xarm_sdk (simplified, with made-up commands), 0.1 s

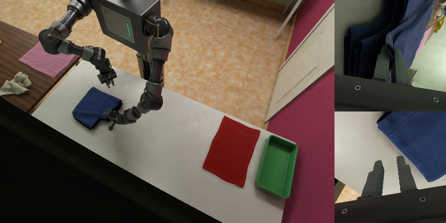R 333 -4 207, 4 0 -100, 92 -39 3, 23. L 494 31 51, 7 -86 -50, 6 -50 86, 6. Base. Camera 747 731 1272, -38 -24 -89, -55 83 1
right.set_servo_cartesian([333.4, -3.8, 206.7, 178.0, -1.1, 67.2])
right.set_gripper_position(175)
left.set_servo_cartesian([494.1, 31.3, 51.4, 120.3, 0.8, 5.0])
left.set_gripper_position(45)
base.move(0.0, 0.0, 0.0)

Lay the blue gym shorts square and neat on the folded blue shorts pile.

right.set_servo_cartesian([333.4, -3.6, 206.7, 178.0, -1.1, 67.2])
left.set_servo_cartesian([494.3, 31.5, 52.7, 119.9, 1.0, 5.0])
left.set_gripper_position(161)
base.move(0.2, 0.0, 0.0)
